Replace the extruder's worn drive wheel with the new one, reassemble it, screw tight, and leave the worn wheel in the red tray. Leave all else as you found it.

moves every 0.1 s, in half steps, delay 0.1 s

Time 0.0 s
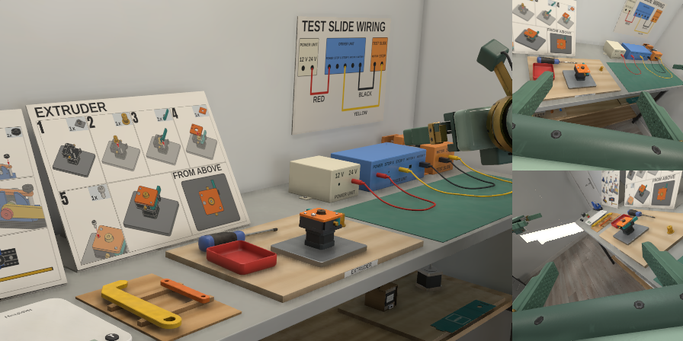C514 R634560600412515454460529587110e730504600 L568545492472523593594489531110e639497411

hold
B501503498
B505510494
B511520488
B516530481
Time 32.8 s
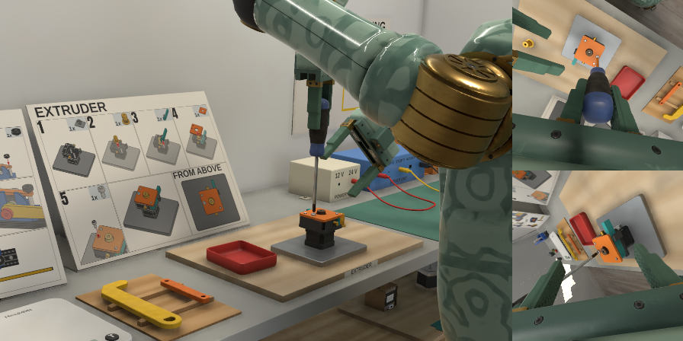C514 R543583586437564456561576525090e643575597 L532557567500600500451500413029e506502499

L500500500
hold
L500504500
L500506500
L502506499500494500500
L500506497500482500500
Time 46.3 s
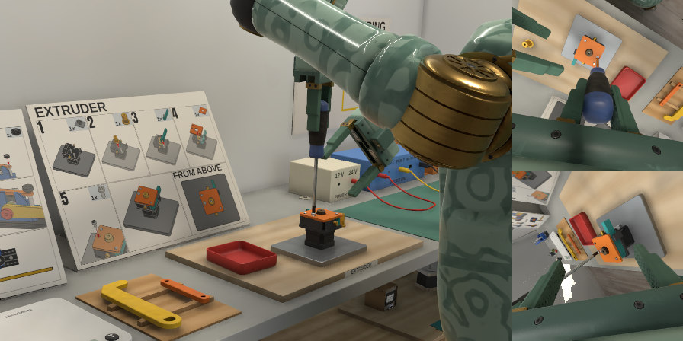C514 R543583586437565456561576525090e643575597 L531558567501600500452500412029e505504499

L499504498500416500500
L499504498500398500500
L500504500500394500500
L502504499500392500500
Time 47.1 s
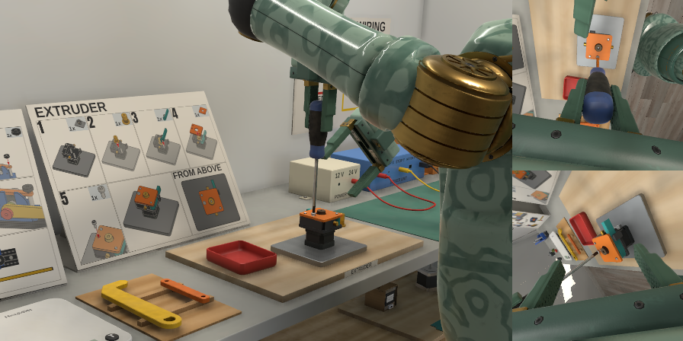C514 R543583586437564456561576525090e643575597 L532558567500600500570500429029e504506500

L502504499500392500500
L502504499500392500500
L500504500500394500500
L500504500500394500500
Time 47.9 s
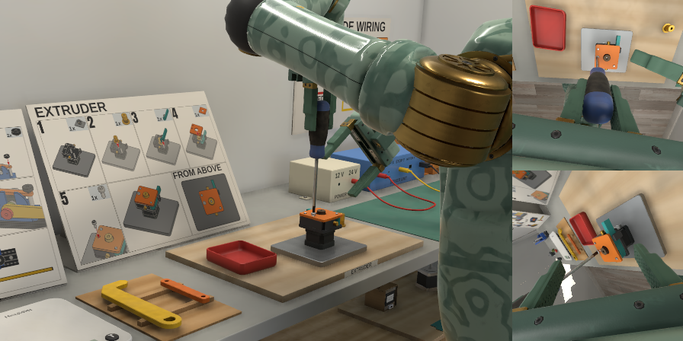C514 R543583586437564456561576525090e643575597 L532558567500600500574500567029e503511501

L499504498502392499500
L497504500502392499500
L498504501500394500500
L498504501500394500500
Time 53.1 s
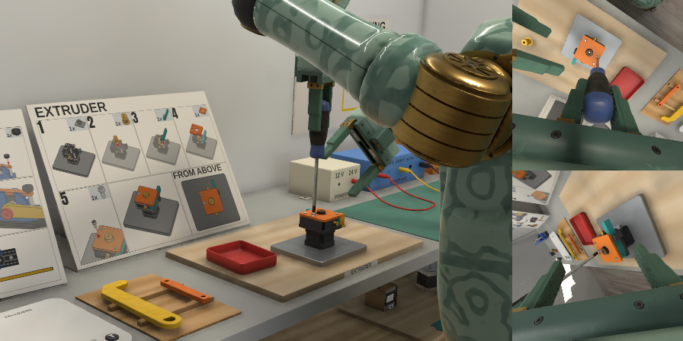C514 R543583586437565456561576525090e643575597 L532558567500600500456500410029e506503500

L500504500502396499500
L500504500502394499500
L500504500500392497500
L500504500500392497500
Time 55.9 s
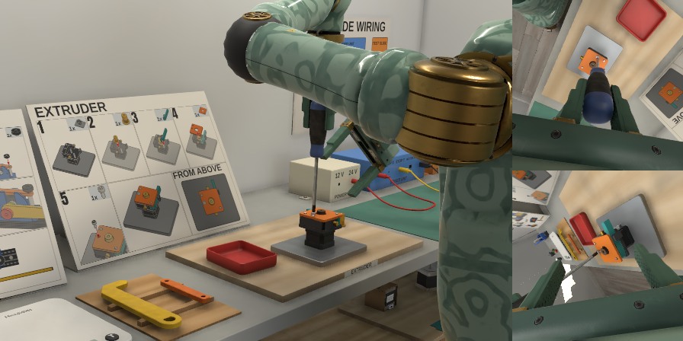C514 R543583586437565456561576525090e643575597 L532558568500600499411500545029e503519503

L502494499500566500500
L502496499500590500500
L502498499500602500500
L502498499501606502500
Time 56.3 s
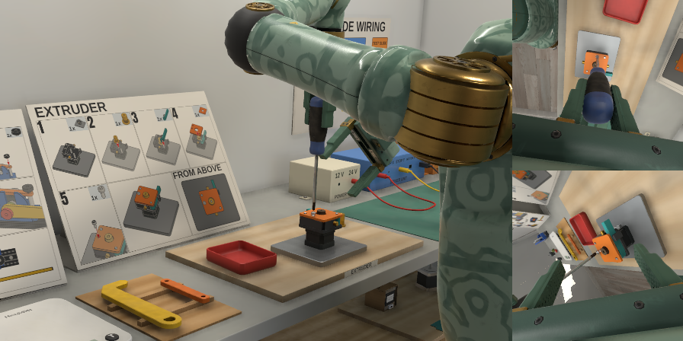C514 R543583586437564456561576525090e643575597 L532557568500600500439500579029e503516502

L502498499501606502500e499488496
L499498498501606502500
L500498497500606500500
L500498497500606500500
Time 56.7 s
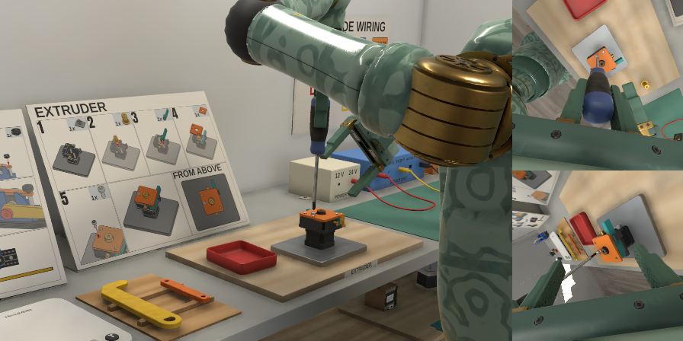C514 R543583586437564456561576525090e643575597 L532556568500600500511500599029e503513502

L502498499501606502500
L500498500501606502500
L500498500501606502500
L500498497498606501500
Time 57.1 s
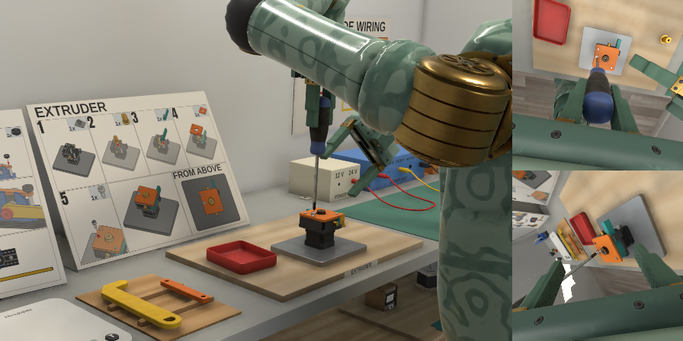C514 R543583586437564456561576525090e643575597 L532556567500600501577500564029e504509501

L500498497498606501500e502496499
L502498499500606500500
L500500500500606500500
L499498498501606502500
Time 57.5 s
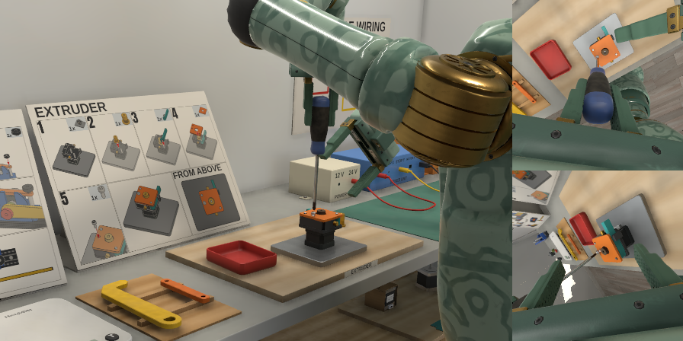C514 R543583586437564456561576525090e643575597 L532557567500600500600500493029e504508500

L500498497501606502500
L502498499500606500500
L500498500500606500500
L500498500500606500500
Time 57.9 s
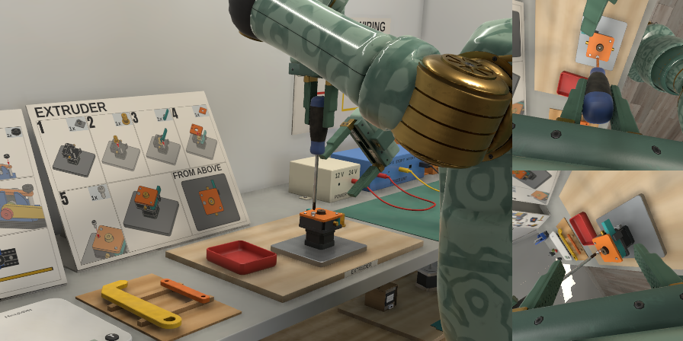C514 R543583586437564456561576525090e643575597 L532556567500600500567500426029e505505500

L499498498500606500500
L502498499500606503500
L500498500501606502500
L502498499500598500500
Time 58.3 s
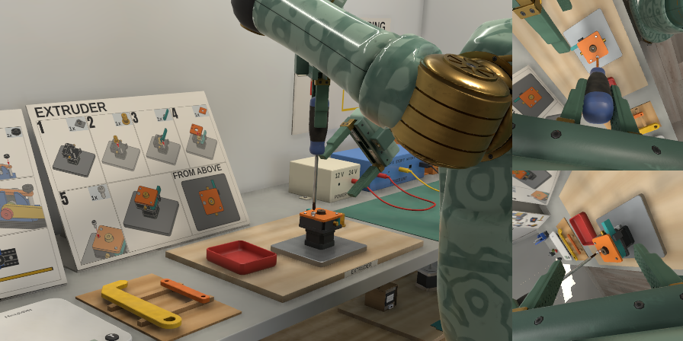C514 R543583586437565456561576525090e643575597 L532556567500600500497500400029e506503499

L499498498500562500500
L500498500500526500500
hold
hold
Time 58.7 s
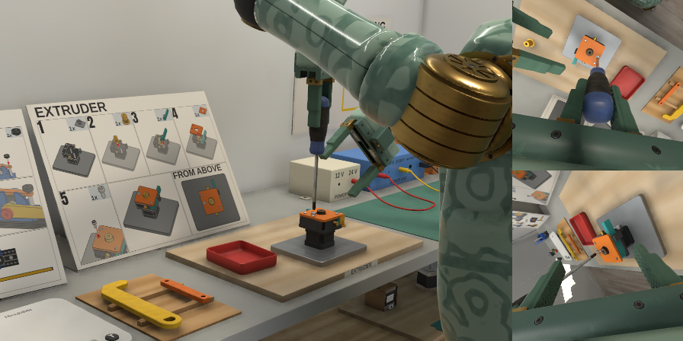C514 R543583586437565456561576525090e643575597 L532556567501600500451500413029e506502499

L500502497
L500504497
L500506497
L500506497
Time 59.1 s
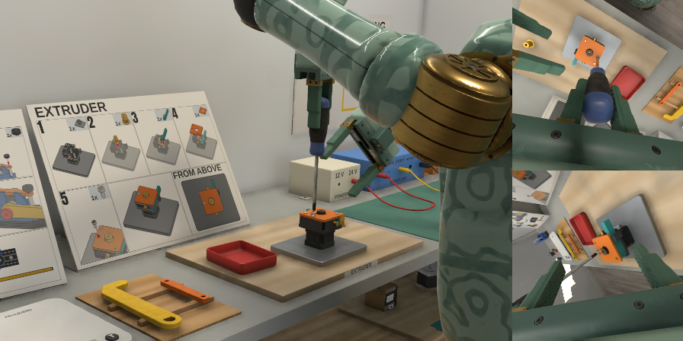C514 R543583586437565456561576525090e643575597 L532557567501600500451500413029e506502499

L499506498500494500500
L500506500500482500500
L502504499500450500500
L502504499500416500500e494514502
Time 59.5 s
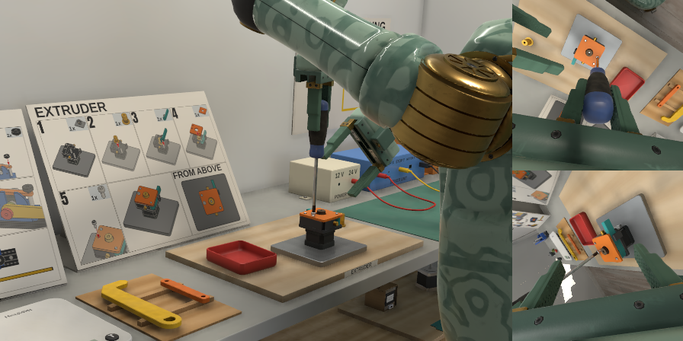C514 R543583586437564456561576525090e643575597 L531558567501600500456500410029e505503499

L500504500500398500500
L499504498499394498500
L499504498499394498500
L502504499500392500500
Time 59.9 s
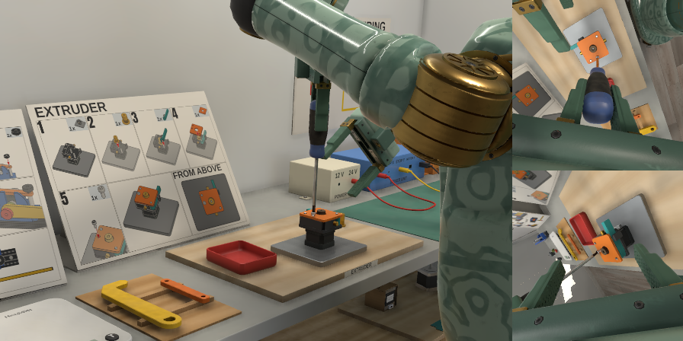C514 R543583586437564456561576525090e643574597 L532558567500600500520500402029e505505500

L502504499500392500500
L502504499500394500500
L500504500502394499500
L500504500500394500500e493522500
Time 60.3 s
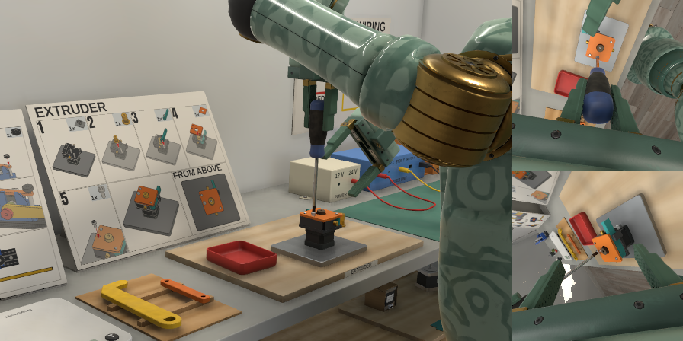C514 R543583586437564456561576525090e643574597 L532558567500600500582500443029e504506500

L500504500500394500500
L500504500500392500500
L500504500502394499500
L500504500502394499500
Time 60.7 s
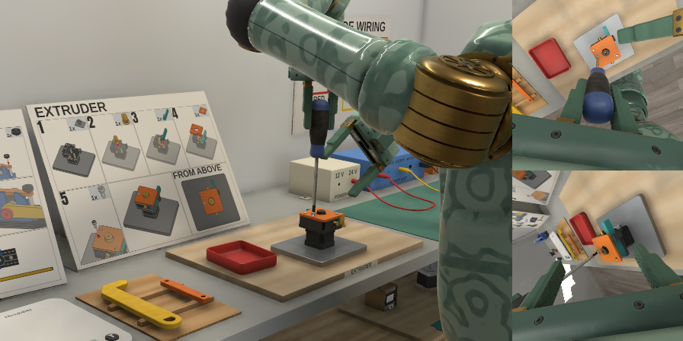C514 R543583586437564456561576525090e643575597 L532558567500600500599500515029e504509500

L500504500500394500500
L500504500500392500500
L500504500500392500500
L500504500502394499500
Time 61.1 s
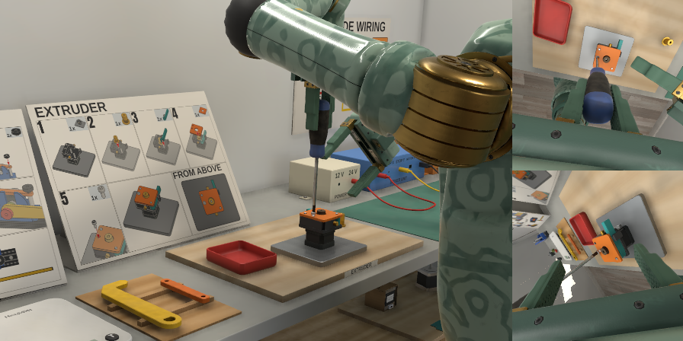C514 R543583586437564456561576525090e643575597 L532558567500600500561500579029e503511501

L500506500500394500500
L498506501500398500500
L498506501500418500500e498524504
L497504500500444500500
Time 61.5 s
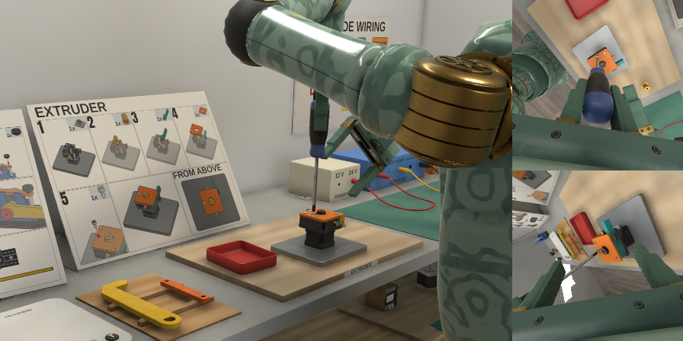C514 R543583586437564456561576525090e643575597 L532558567500600500491500600029e503514502

L499498498
L499492498500500500500
L500490500501522502500
L502490499501540502500
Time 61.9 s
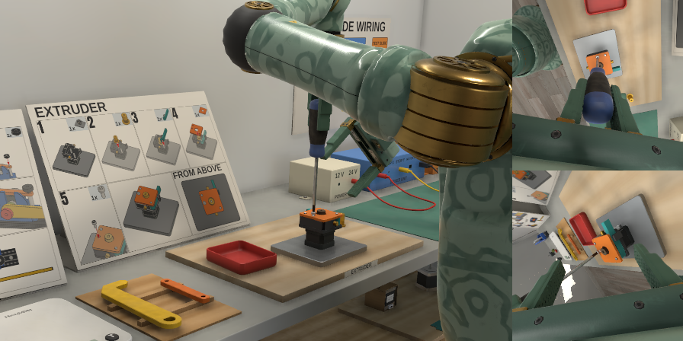C514 R543583586437565456561576525090e643575597 L532557567500600500469500595029e503516502

L502494499500566500500
L500498497500590500500
L499498498501602502500
L502498499501604502500
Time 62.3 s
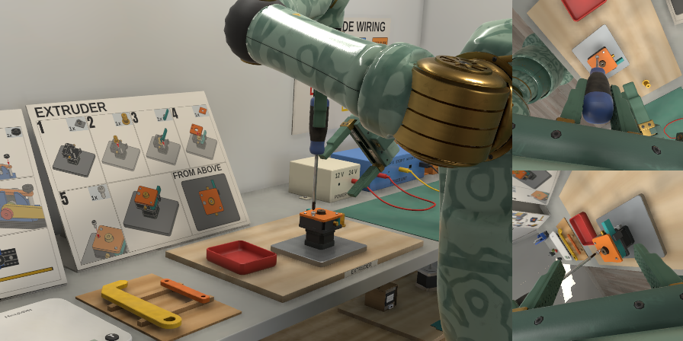C514 R543583586437564456561576525090e643575597 L532556567500600500513500599029e503513501

L502498499500604500500
L502500499500604500500
L500498500501604502500
L500498497501604502500
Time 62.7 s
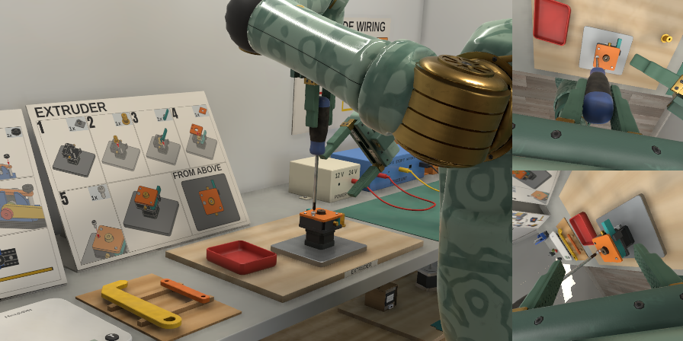C514 R543583586437564456561576525090e643575597 L532557567500600500577500563029e504509500

L500498497501604502500e500496500
L500498500500604500500
L500498500500604500500
L502498499501606502500
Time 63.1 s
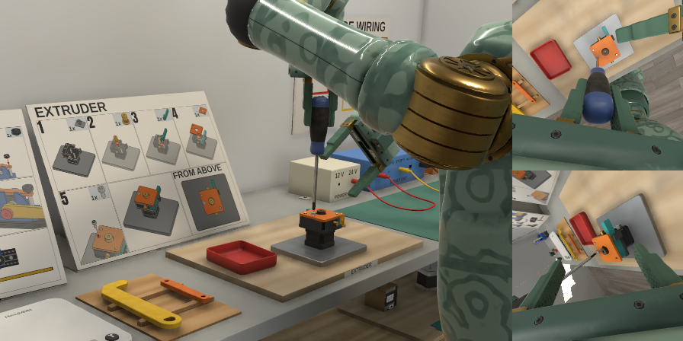C514 R543583586437565456561576525090e643575597 L532557567500600500600500494029e504508500

L500498497501606502500
L500498497498604501500
L499498498498604501500
L500498500500598500500
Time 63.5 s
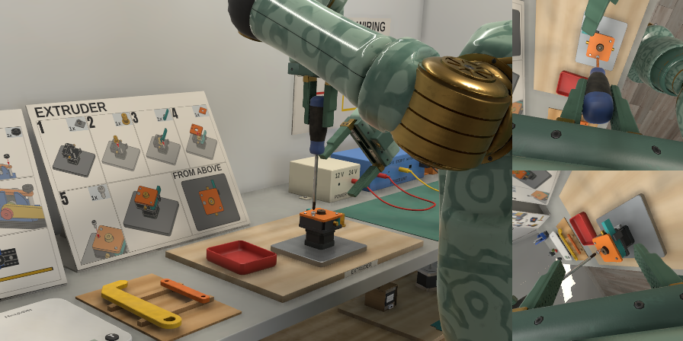C514 R543583586437565456561576525090e643575597 L532556567500600500568500427029e505505499

L500498500500564500500
hold
hold
hold
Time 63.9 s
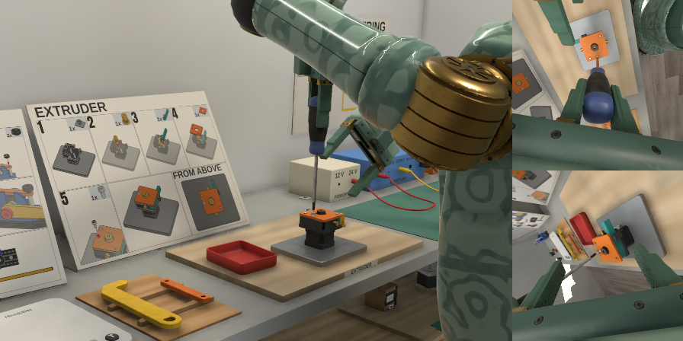C514 R543583586437565456561576525090e643575597 L531556567500600500527499404029e505504499

L502500499
L502502499
L502506499
L500506500
L500506500500496500500
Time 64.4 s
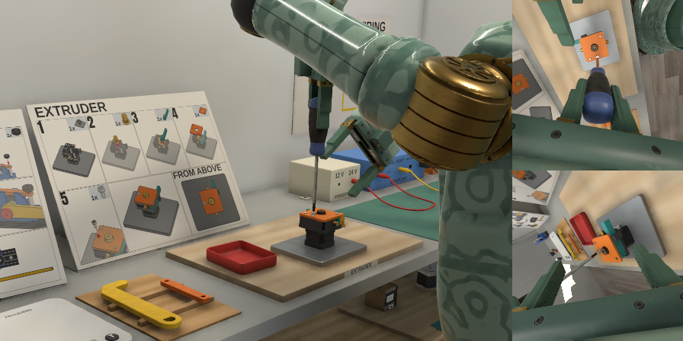C514 R543583586437564456561576525090e643575597 L532557567501600499528499404029e505504500

L502506499500484500500
L502504499500448500500
L500504500500410500500
L500504500502390499500
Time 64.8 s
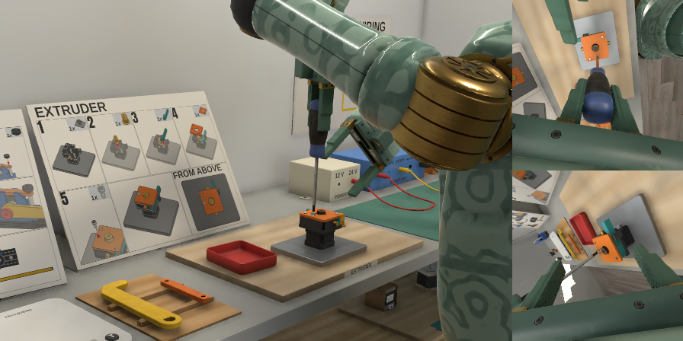C514 R543583586437564456561576525090e643575597 L532558567500600500543500410029e505505500

Re499500498 L499504498502388499500e491520501
L500504500502388499500
L500504500500388497500
L502504499500386500500
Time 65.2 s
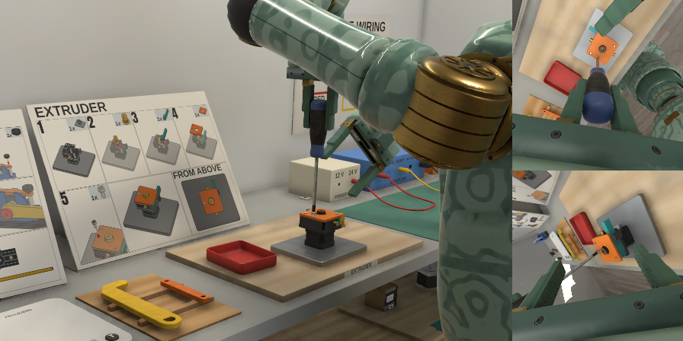C514 R543583586437564456561576525090e643575597 L532558567500600500594500466029e504507500

L502504499500386500500
L500504500500388500500
L500504500500388497500
L500504500502386499500e495522503
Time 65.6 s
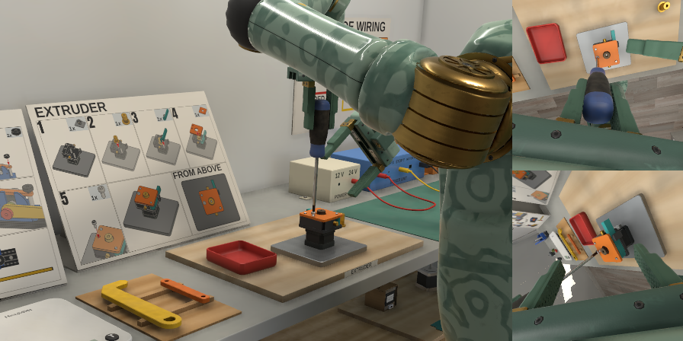C514 R543583586437564456561576525090e643575597 L532558567500600500590500544029e504509501

L500504500500386500500
L500504500500388500500
L500504500502388499500
L498504501502386499500
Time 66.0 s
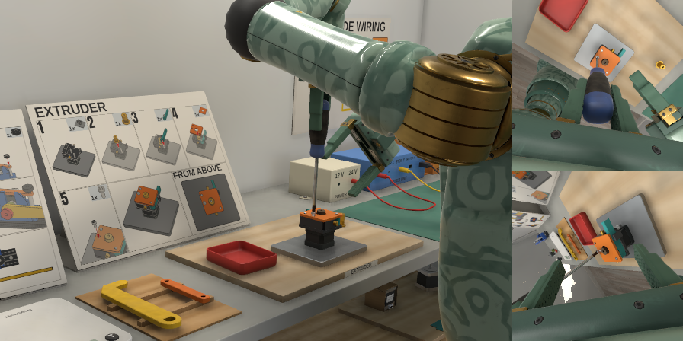C514 R543583586437564456561576525090e643575597 L532558567500600500530500595029e503513501

L498502501502386499500
L498502501500386500500e499526506
L498504501500386500500
L498502501502386499500
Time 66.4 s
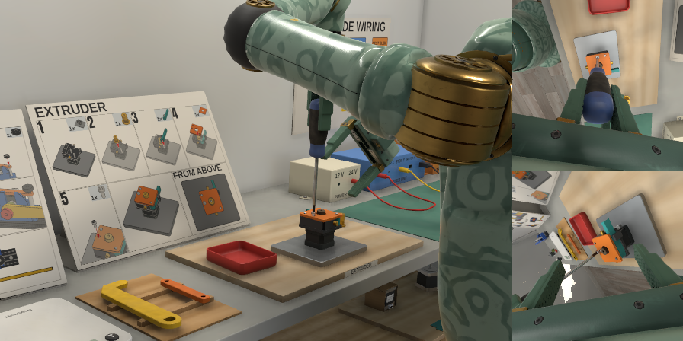C514 R543583586437564456561576525090e643575597 L532558567500600500452500588029e503516502

L499502498502388499500
L499502498500388500500
L500502500500392500500
L500502500500414500500
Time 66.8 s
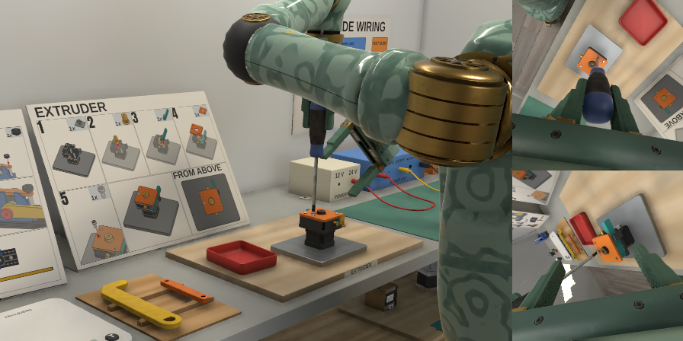C514 R543583586437565456561576525090e643575597 L532558567500600500404500526029e503520503

L499502498500442500500
L499496498500476500500
L500490500501500502500
hold
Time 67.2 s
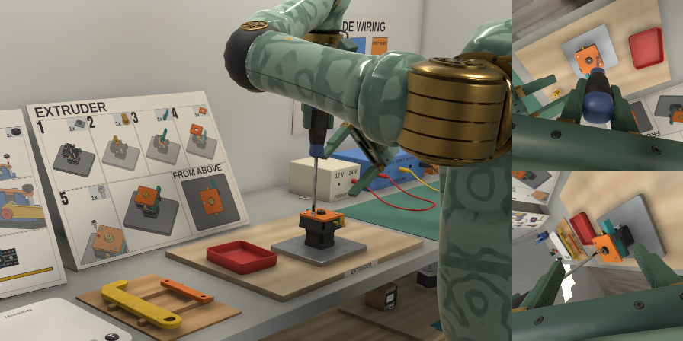C514 R543583586437565456561576525090e643575597 L532558567500600499401500483029e503523504

L502494499
hold
hold
L499490498
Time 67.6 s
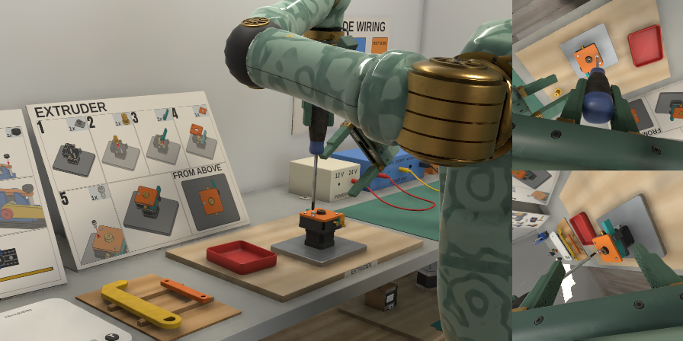C514 R543583586437564456561576525090e643575597 L532556567500600500401500485029e503521504

L498480494
L489470481501500502500
R500500497502500499500 L478466464505500504500
R498500494508498497500 L459476438507500507500
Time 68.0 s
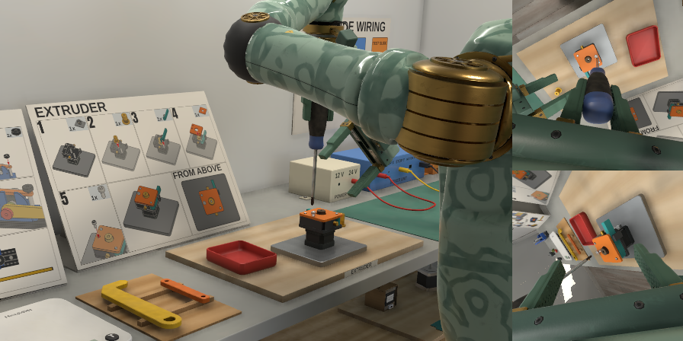C514 R543583586437564456561576525090e643575597 L531553566499600500401499486029e503519502

R495502489515498494500 L446488419510500510500
R491502487525496490500 L438494407510500510500e430514414
R490504482530496487500 L436496405508500511500
R490504482531496485500 L435498404508500511500
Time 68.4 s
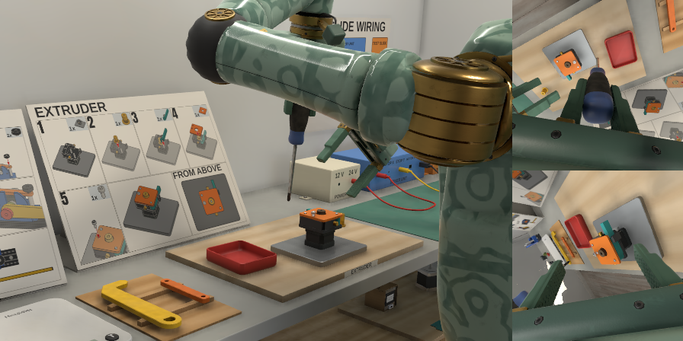C514 R542584584441571462563570533090e641572599 L521550551493599508401494485029e490520488

R490504482531496485500 L435498404508500511500
R490502482532494487500 L435496404508500511500
R490502482532494487500 L435496404509500513500
R490502482531494485500 L437496403511500512500
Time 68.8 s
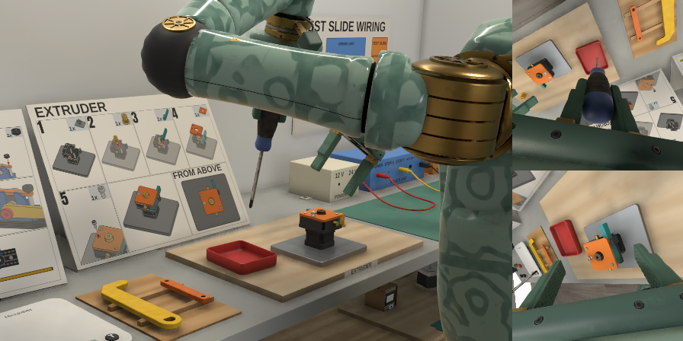C514 R540585581449583478568554550090e634566602 L507549532485598514402487485029e480521466

R489502484531496485500 L437496403510498510500
R489502484532496487500 L438498407508498511500
R490504482532494487488 L442498414508500511500
R491506484531494485500e446450506 L457496435507500510500
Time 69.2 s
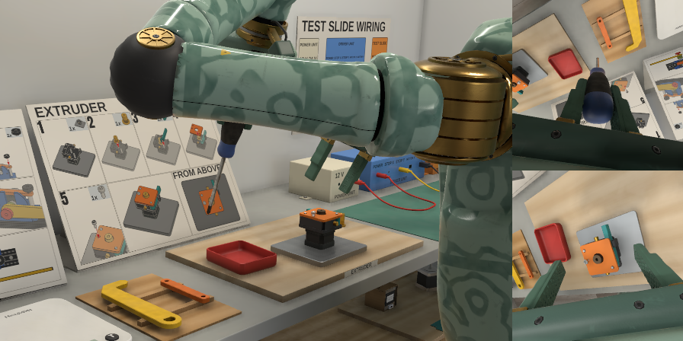C514 R537586577458591497570534563090e624559604 L494549512477595522403480483029e476524440

R491510484531496485500e445440505 L472496456
R491514487532496487500e444440500 L486498480501500502500
R491516487530494487500e445448495
R493512490522496490500e458460493
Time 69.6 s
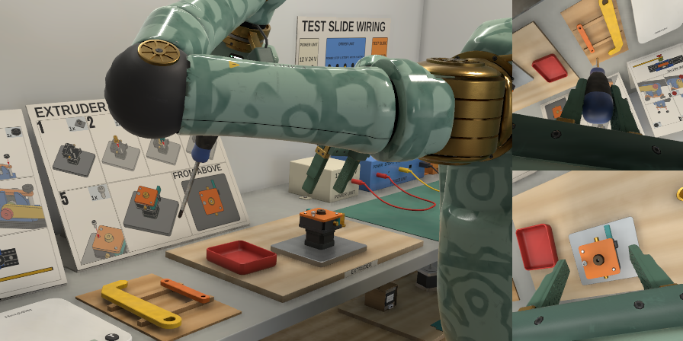C514 R535588574467593517570512571078e613549604 L488548502473593525404477483029e478526426

R495506493514498495500e475472496 L502498499
hold
R502500499502500499500
R502498499
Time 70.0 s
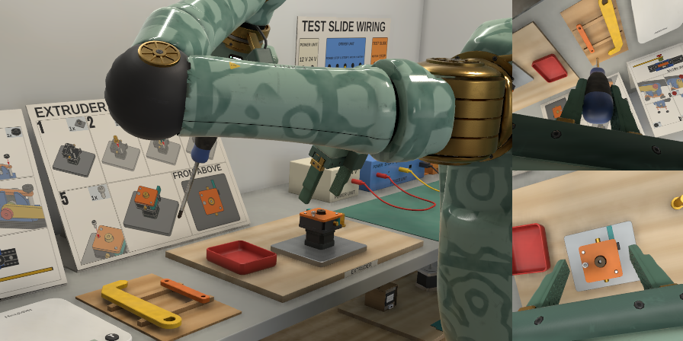C514 R534590573471592527568500573078e606542603 L488549502473593525404477483029e478526426

hold
R502500499500500500490
R502506499
R502514499e500498500
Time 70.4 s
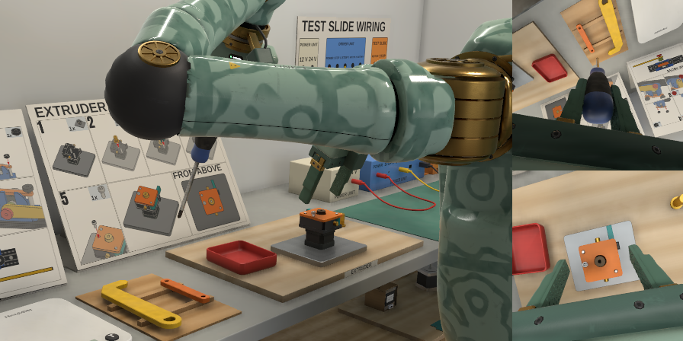C514 R534590573471592527568500573070e606542603 L488548502473593525404477483029e478526426

R500522497499498498500e497498500
R500524497e500500500
R502522499e499502498
R502518499e499498498
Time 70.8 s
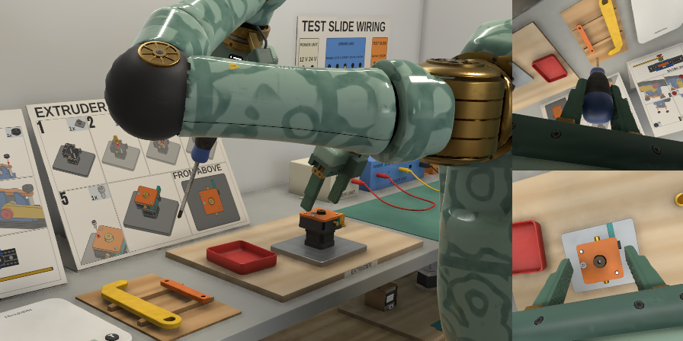C514 R534594572472592527568499573068e606542603 L488549502473593525404477483029e478526426

R502514499e497496500
R502510499e497494500
hold
hold
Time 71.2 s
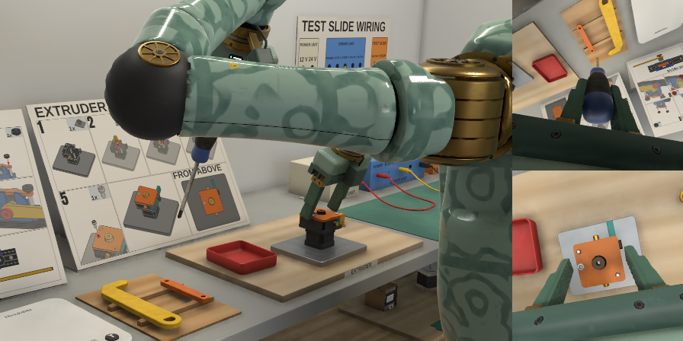C514 R534598572472592527568499573068e606542603 L488549502473593525404477483029e478526426

hold
R500498500500500500460
R500500500500500500460
R500500500500500500460
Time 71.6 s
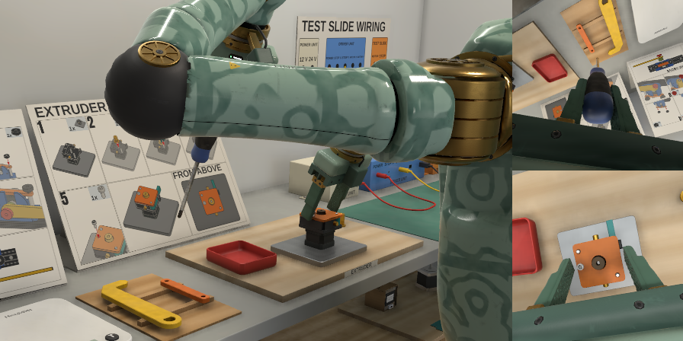C514 R535598572472592527568499573057e606541603 L488548502473593525404477483029e478526426

R500500500501500502490
R500500500501500502490
R500500500500500500490
hold
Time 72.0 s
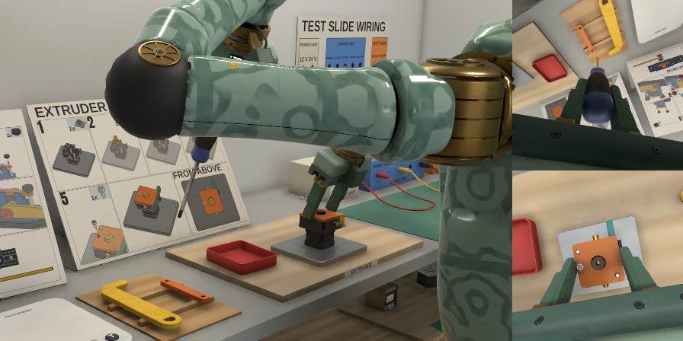C514 R535598572472592527568499573057e606541603 L488548502473593525404477483029e478526426

hold
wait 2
R500494500
R500490500e498484501
R500480500e496472501
